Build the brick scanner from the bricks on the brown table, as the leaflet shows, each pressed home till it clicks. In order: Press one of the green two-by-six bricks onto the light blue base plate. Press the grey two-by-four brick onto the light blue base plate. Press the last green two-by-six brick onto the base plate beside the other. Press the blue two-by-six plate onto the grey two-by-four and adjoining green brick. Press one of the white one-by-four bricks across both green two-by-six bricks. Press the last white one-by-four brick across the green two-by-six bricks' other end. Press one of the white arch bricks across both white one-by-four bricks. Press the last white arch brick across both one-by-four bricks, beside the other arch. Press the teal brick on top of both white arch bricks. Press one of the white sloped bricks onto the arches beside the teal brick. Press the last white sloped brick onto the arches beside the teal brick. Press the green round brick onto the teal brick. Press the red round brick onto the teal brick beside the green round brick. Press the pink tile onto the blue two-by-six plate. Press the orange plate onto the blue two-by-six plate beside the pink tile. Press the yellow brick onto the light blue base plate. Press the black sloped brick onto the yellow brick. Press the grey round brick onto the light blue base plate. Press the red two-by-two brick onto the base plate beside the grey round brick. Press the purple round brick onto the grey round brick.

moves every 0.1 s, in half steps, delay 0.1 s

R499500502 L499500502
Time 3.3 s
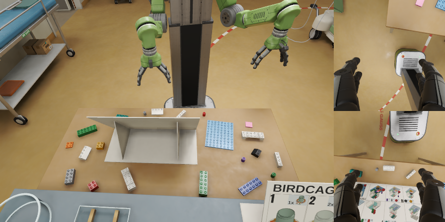C547 R476653448500600500600500505126t518426647i518574647m482574647r482426647e483615520 L620653469500600500400500495126t518574647i518426647m482426647r482574647e582616530

R486502502 L503502492500510500500
R463506502e497496500 L512508479500524500500
R437512499e495490496 L520516465500540500500
R414518496e490490490 L523522457500558500500
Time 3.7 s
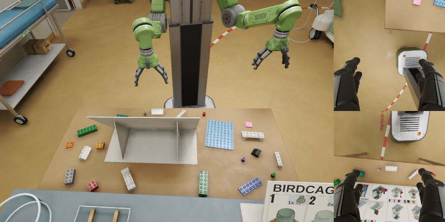C547 R471654448500600500600500505126t518426647i518574647m482574647r482426647e483615520 L622654466500600500400500506126t518574647i518426647m482426647r482574647e584616529

R394520496e485498480 L524522453498564499500
R378524496e477502472 L522522456497564500500
R372526499 L517524465497548500500
R370524497 L513524477498526499500
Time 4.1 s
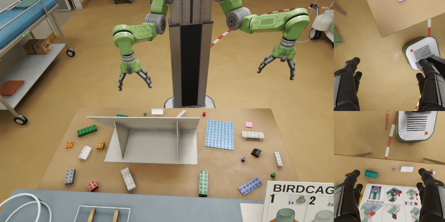C547 R449659447501600500600499505126t518426647i518574647m482574647r482426647e480614516 L627659456499600500413499549126t518574647i518426647m482426647r482574647e588617521

R370524497 L507518488498510499500
R367524498
R370524497
R373524497 L499498502
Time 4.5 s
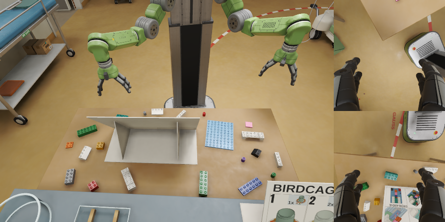C547 R422664446501600500600499505126t518426647i518574647m482574647r482426647e469614507 L628663454500600500417500555126t518574647i518426647m482426647r482574647e590618518

R386524497 L500498500500500500500
R403524498
R430522499
R457522500 L502500504
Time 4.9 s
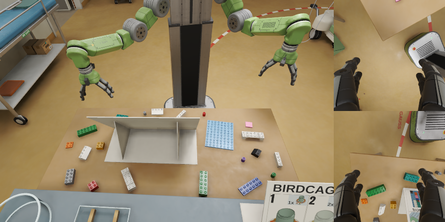C547 R399670445501600501600499505126t518426647i518574647m482574647r482426647e456612499 L628662453500600500417500555126t518574647i518426647m482426647r482574647e590618518

R482516501
R494506501
hold
L502500501
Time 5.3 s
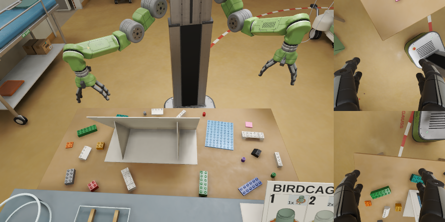C547 R395673445500600500600500505126t518426647i518574647m482574647r482426647e452612497 L628662454500600500417500555126t518574647i518426647m482426647r482574647e590618518

hold
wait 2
R502496504 L502498504
hold
hold
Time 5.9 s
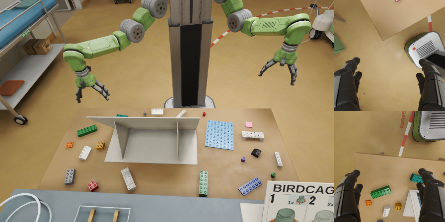C547 R395673445500600500600500505126t518426647i518574647m482574647r482426647e452612497 L628662454500600500417500555126t518574647i518426647m482426647r482574647e590618518

hold
B501500500
B508499501
B520497503
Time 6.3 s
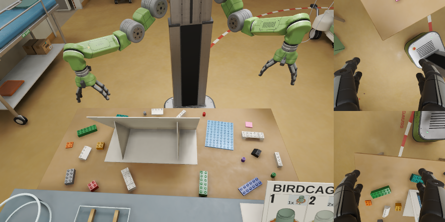C547 R395672445500600500600500505126t518426647i518574647m482574647r482426647e452612497 L628662454500600500417500555126t518574647i518426647m482426647r482574647e590618518

B533495504
B543493505
B549492506
R501504493 B549492507
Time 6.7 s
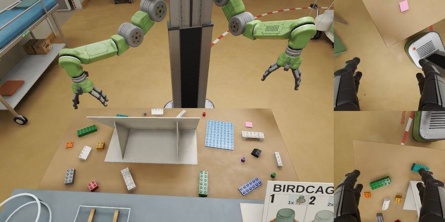C547 R395672429500600500600500506126t518426647i518574647m482574647r482426647e451612484 L628662441500600500416500554126t518574647i518426647m482426647r482574647e589618506

B544493506
B535495504
B523497503
hold
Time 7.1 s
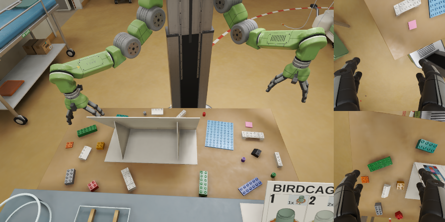C547 R395673408500600501600500508126t518426647i518574647m482574647r482426647e450612464 L628663423500600500415500553126t518574647i518426647m482426647r482574647e588618489

hold
hold
hold
hold
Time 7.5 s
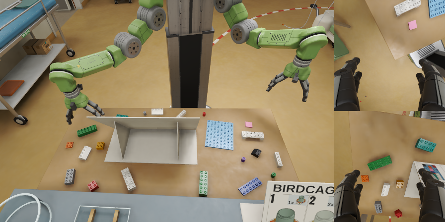C547 R396672409500600500600500508126t518426647i518574647m482574647r482426647e451612462 L628662425500600500415500553126t518574647i518426647m482426647r482574647e588618487

hold
hold
hold
hold
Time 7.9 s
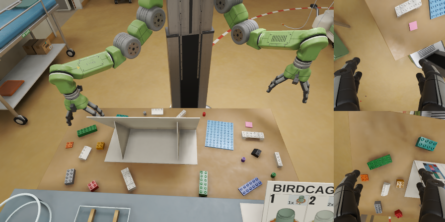C547 R396673407500600500600500508126t518426647i518574647m482574647r482426647e450612462 L628663423500600500415500553126t518574647i518426647m482426647r482574647e588618487

hold
hold
R495508503500514500500t500505500i500495500m500495500r500505500
R489516504500532500500t500511500i500489500m500489500r500511500
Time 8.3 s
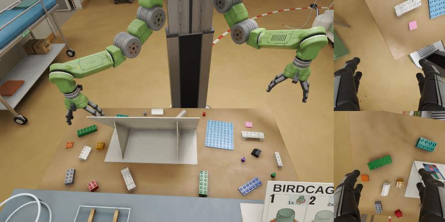C547 R395672408500600500600500507126t518426647i518573647m482573647r482427647e450612462 L628662424500600500415500553126t518574647i518426647m482426647r482574647e588618487

R484522508500550500500t500511500i500489500m500489500r500511500
R483522509500562500500t500509499i500489499m500489499r500511499
R483524512500574500500t500506500i500489500m500489500r500511500
R481526511499582502500t500505500i500489500m500489500r500511500
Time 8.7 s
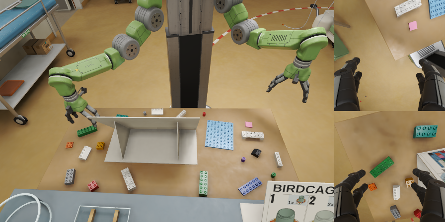C547 R392677409501600500595500469103t518440647i518559647m482559647r482441647e449614461 L628662424500600500415500553126t518574647i518426647m482426647r482574647e588618487

R480528510499584502500t500506500i500488500m500488500r500512500
R483528509499582502500t500507500i500489500m500489500r500511500
R485524509500572500500t500508500i500489500m500489500r500511500
R488522509500560500500t500508500i500495500m500495500r500505500
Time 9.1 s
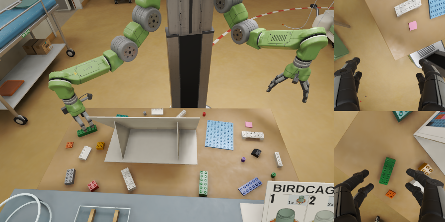C547 R388684411500600500562500421081t518448647i518545647m482545647r482455647e446616461 L628662424500600500415500553126t518574647i518426647m482426647r482574647e588618487

R489524507499538502500t500509500i500496500m500496500r500504500
R492524507499520502500t500509500
R496516505500508500500t500502500i500490499m500490499r500510499
Rt500501500i500499500m500499500r500501500
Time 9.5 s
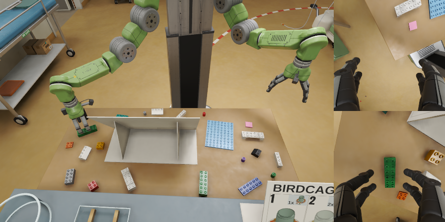C547 R386689412500600500541500409065t518459647i518540647m482540647r482460647e445617461 L628662424500600500415500553126t518574647i518426647m482426647r482574647e588618487

Rt500504500i500496500m500496500r500504500
Rt500503500i500503500m500503500r500497500
hold
R502498501i500503500m500503500r500497500
R502502501t500503500i500497500m500497500r500503500
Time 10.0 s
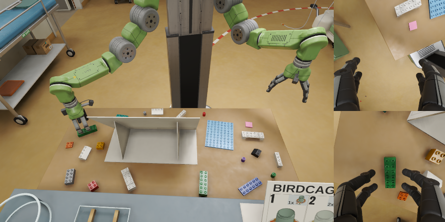C547 R386689412500600500540500408060t518461647i518537647m482537647r482463647e444617461 L628662424500600500415500553126t518574647i518426647m482426647r482574647e588618487

R503520500t500505500i500495500m500495500r500505500
R503536500t500505500
R503540500t500505500i500495500m500495500r500505500
R501530498t500505500i500495500m500495500r500505500
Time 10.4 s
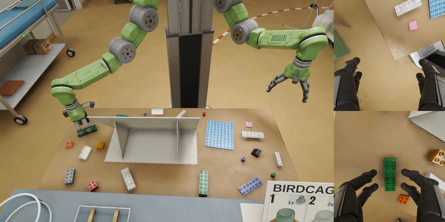C547 R386693412500600500540500408053t518466647i518534647m482534647r482466647e444617460 L628662424500600500415500553126t518574647i518426647m482426647r482574647e588618487

R502516501499502502500t500505500i500495500m500495500r500505500
Rt500505500i500495500m500495500r500505500
Rt500506500i500495500m500495500r500505500
R502498501t500506500i500495500m500495500r500505500
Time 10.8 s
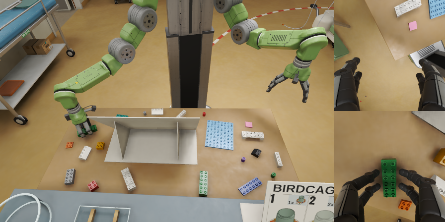C547 R386698411500600500540500408041t518472647i518529647m482529647r482471647e443618460 L628662424500600500415500553126t518574647i518426647m482426647r482574647e588618487

Rt500506500i500495500m500495500r500505500
Rt500506500i500495500m500495500r500505500
Rt500506500i500495500m500495500r500505500
Rt500500499i500500499m500499500r500505500
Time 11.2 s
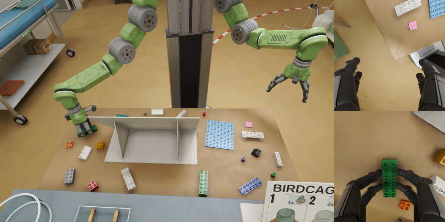C547 R386698411500600500540500408029t518478647i518524647m482523647r482477647e443618460 L628662424500600500415500553126t518574647i518426647m482426647r482574647e588618487

Rt500509496i500487496m500487496r500512496
Rt500519492i500474489m500475489r500524489
Rt500525488i500465483m500465482r500533483
Rt500524489m500466483r500532484
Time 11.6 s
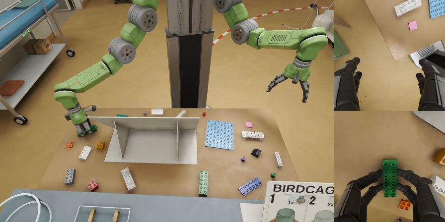C547 R386698411500600500540500408026t518480646i518522646m482522646r482480646e443618460 L628662424500600500415500553126t518574647i518426647m482426647r482574647e588618487

Ri500466484
Rr500531485
hold
R500494503
R503478505
R509462515500498500500
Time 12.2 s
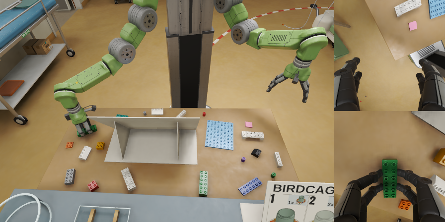C547 R386697411500600500540500408025t518481646i518522646m482521646r482480646e443618460 L628662424500600500415500553126t518574647i518426647m482426647r482574647e588618487

R524460541500496500500
R543470569500490500500
R574484581500478500500
R601492572501466498500
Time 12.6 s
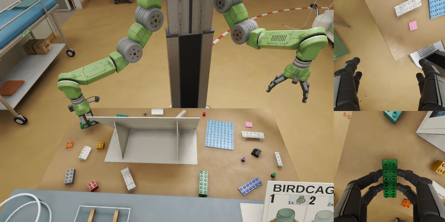C547 R392690421499600499544500410025t518481646i518522646m482521646r482480646e451622467 L628662424500600500415500553126t518574647i518426647m482426647r482574647e588618487

R620498548501454498500
R631500524501444498500
R638502509501438498500
R637502500501438498500
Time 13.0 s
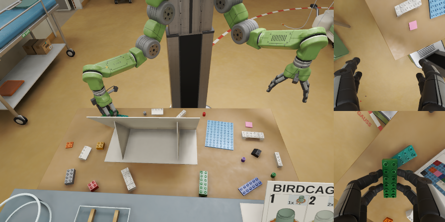C547 R417690429499600500572500431025t518481646i518522646m482521646r482480646e470627482 L628662424500600500415500553126t518574647i518426647m482426647r482574647e588618487

R638502496501438498500
R636500492500438500500
R636500492498438499500
R634500491500438497500e511490547
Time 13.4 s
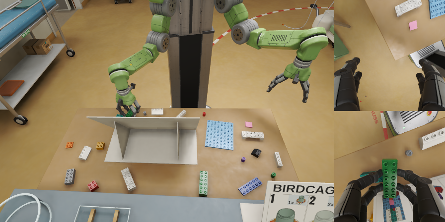C547 R445690428498600500595502468025t518481646i518522646m482521646r482480646e483627494 L628662424500600500415500553126t518574647i518426647m482426647r482574647e588618487

R637500490500438497500e498488539
R637500490500438497500
R636502492500438497500
R635500489500438497500
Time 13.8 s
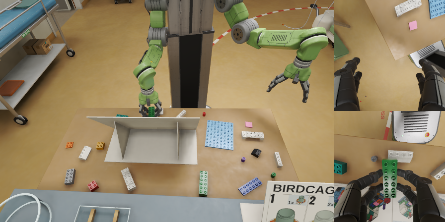C547 R473689426499600500599501512025t518481646i518522646m482521646r482480646e483625503 L628662424500600500415500553126t518574647i518426647m482426647r482574647e588618487

R637500490500438497500
R637500490500438497500
R635500489500438497500
R636500485501438496500
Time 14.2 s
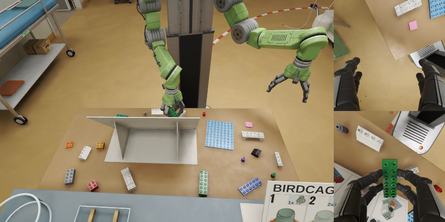C547 R501689424498600499585502553025t518481646i518522646m482521646r482480646e479626500 L628662424500600500415500553126t518574647i518426647m482426647r482574647e588618487

R636500479501438496500
R635498471500438497500
R628498456500438497500
R618498440501440498500
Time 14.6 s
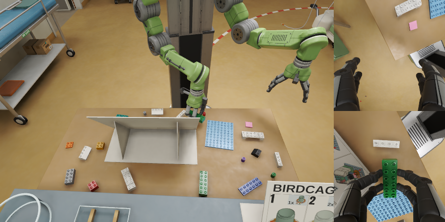C547 R528689419499600500554501584025t518481646i518522646m482521646r482480646e485626486 L628662424500600500415500553126t518574647i518426647m482426647r482574647e588618487

R596498415500448497500
R575498401500460497500
R554502402500474497500
R537508417498486499500
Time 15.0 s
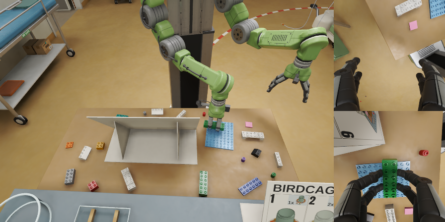C547 R547690402499600501524500597025t518481646i518522646m482521646r482480646e500622466 L628663424500600500415500553126t518574647i518426647m482426647r482574647e588618487

R522516443498494499500
R511522470
R503516490
hold
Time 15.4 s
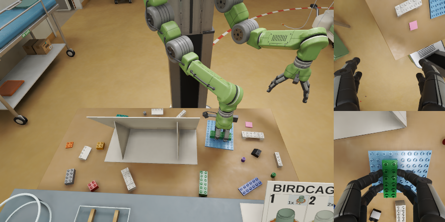C547 R552694391499600501519499598025t518481646i518522646m482521646r482480646e508617453 L628663424500600500415500553126t518574647i518426647m482426647r482574647e588618487

hold
R500498500498500499500
hold
hold
hold
